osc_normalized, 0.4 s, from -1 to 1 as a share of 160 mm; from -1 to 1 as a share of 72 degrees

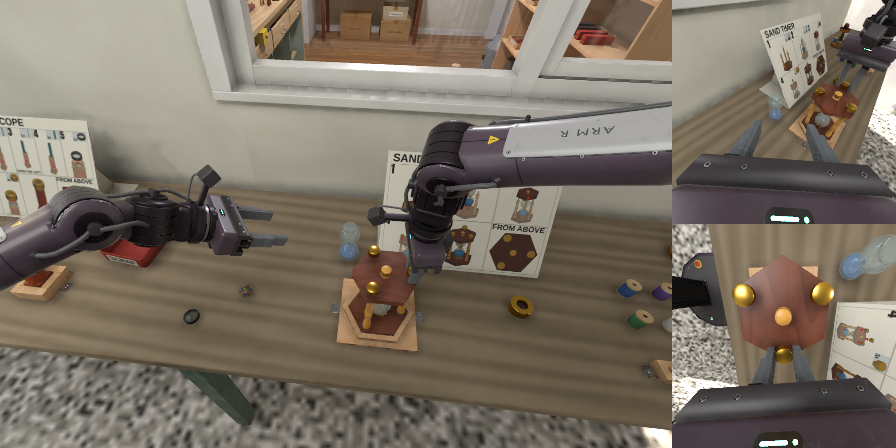R 497 -105 1009, 0 0 -100, 100 6 0, 24. L 525 174 1074, 48 -70 -53, -82 -57 0, 64. Base. Head 6 47. Camera 136 11 1519, 68 7 -73, 10 -99 0

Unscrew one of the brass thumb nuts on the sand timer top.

[-0.002, 0.004, 0.001, 0.002, 0.000, 0.660, 0.30, 0.000, 0.000, 0.000, 0.000, 0.000, 0.000, -0.16, 0.000, 0.000, 0.000, 0.000, 0.000]
